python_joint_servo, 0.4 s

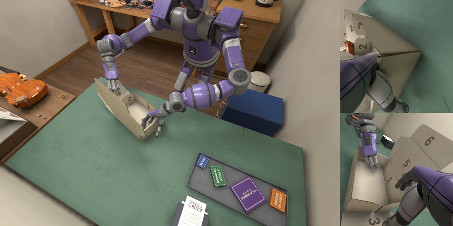R joints 72 45 -28 102 71 -71 -17, 569 -176 139, 16 10 -98, 64 75 18, 79, tips 15 -1 124, 21 92 125, 4 94 125, -12 96 122. L joints 103 40 -93 89 72 -34 -65, 633 96 29, 71 10 -70, 14 95 28, 59, tips 15 -7 124, 24 -74 125, 4 -88 125, -13 -88 121. Torso joints 400. Base. Camera 933 406 747, -50 -33 -80, -55 83 0
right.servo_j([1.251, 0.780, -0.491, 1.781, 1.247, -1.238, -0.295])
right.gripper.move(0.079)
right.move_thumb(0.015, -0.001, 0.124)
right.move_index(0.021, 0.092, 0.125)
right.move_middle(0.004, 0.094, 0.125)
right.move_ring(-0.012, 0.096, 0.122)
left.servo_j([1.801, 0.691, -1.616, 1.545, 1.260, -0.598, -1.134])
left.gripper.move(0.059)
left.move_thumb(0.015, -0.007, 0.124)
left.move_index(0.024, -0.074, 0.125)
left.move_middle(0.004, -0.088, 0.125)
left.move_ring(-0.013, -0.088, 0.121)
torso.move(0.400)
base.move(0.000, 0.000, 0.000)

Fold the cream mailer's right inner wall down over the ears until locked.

right.servo_j([1.107, 0.979, -0.317, 1.696, 1.548, -1.211, -0.751])
right.gripper.move(0.065)
right.move_thumb(0.015, 0.011, 0.124)
right.move_index(0.021, 0.089, 0.125)
right.move_middle(0.004, 0.088, 0.125)
right.move_ring(-0.012, 0.087, 0.122)
left.servo_j([1.795, 0.677, -1.629, 1.519, 1.276, -0.606, -1.163])
left.gripper.move(0.072)
left.move_thumb(0.015, -0.006, 0.124)
left.move_index(0.028, -0.100, 0.124)
